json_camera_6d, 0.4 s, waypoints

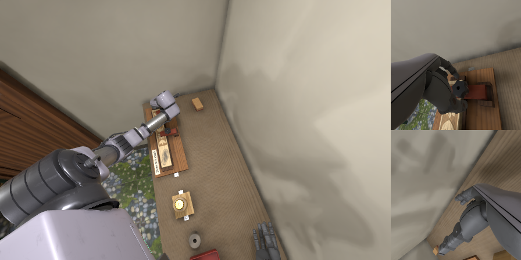R 260 355 548, -5 -85 53, 47 44 76, 96, tips 15 -12 123, 26 105 124, 5 106 125, -16 106 122, -40 102 103. L -211 -138 948, 0 46 89, 71 62 -32, 35, tips 15 -12 124, 24 -81 125, 5 -44 72, -11 -40 65, -27 -38 58. Base. Head 50 63. Camera 1651, 0 -45 -89
{"right": {"position": [0.260, 0.355, 0.548], "rotation": [0.881, -0.287, -0.376, 0.471, 0.444, 0.762], "gripper": 0.096, "thumb": [0.015, -0.012, 0.123], "index": [0.026, 0.105, 0.124], "middle": [0.005, 0.106, 0.125], "ring": [-0.016, 0.106, 0.122], "little": [-0.040, 0.102, 0.103]}, "left": {"position": [-0.211, -0.138, 0.948], "rotation": [0.701, -0.632, 0.331, 0.713, 0.622, -0.323], "gripper": 0.035, "thumb": [0.015, -0.012, 0.124], "index": [0.024, -0.081, 0.125], "middle": [0.005, -0.044, 0.072], "ring": [-0.011, -0.040, 0.065], "little": [-0.027, -0.038, 0.058]}, "base": [0.000, 0.000, 0.000], "head": [0.872, 1.100]}

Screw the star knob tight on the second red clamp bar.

{"right": {"position": [0.260, 0.355, 0.548], "rotation": [0.881, -0.287, -0.376, 0.471, 0.444, 0.762], "gripper": 0.096, "thumb": [0.015, -0.012, 0.123], "index": [0.026, 0.105, 0.124], "middle": [0.005, 0.106, 0.125], "ring": [-0.016, 0.106, 0.122], "little": [-0.040, 0.102, 0.103]}, "left": {"position": [-0.211, -0.129, 0.944], "rotation": [0.701, -0.632, 0.331, 0.713, 0.622, -0.323], "gripper": 0.036, "thumb": [0.015, -0.012, 0.124], "index": [0.024, -0.080, 0.125], "middle": [0.005, -0.043, 0.074], "ring": [-0.011, -0.040, 0.066], "little": [-0.027, -0.038, 0.060]}, "base": [0.000, 0.000, 0.001], "head": [0.871, 1.100]}
